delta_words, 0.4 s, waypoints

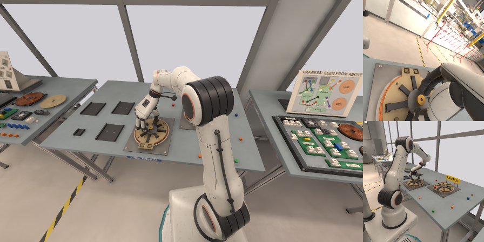R -187 567 484, -2 100 3, -70 0 -71, 44, tips 21 34 177, 34 99 178, 9 99 178, -14 57 93, -31 56 85. Base. Head -8 47. Camera 630, 0 73 68, 100 0 0

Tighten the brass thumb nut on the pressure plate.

R down 2 tipnear 1 ccw 12 tipright 1 open 1t500500500m500501500r500500500l500500500 B500500500 E501500
